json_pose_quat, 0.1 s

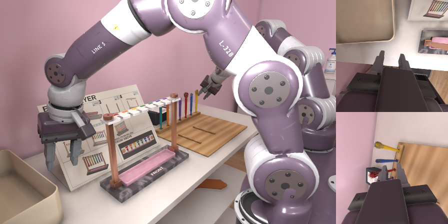R 609 -413 163, 65 -25 -72, -75 -39 -54, 26. L 467 410 205, 24 12 -96, -16 -97 -16, 42. Base. Camera -13 567 486, 63 -70 -35, -75 -67 -1
{"right": {"position": [0.609, -0.413, 0.163], "rotation": [0.095, -0.750, 0.543, -0.365], "gripper": 0.026}, "left": {"position": [0.467, 0.410, 0.205], "rotation": [0.071, -0.987, 0.087, -0.114], "gripper": 0.042}, "base": [0.000, 0.000, 0.000]}

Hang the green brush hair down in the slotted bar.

{"right": {"position": [0.615, -0.392, 0.155], "rotation": [0.143, -0.649, 0.635, -0.395]}, "left": {"rotation": [0.071, -0.987, 0.088, -0.115]}}
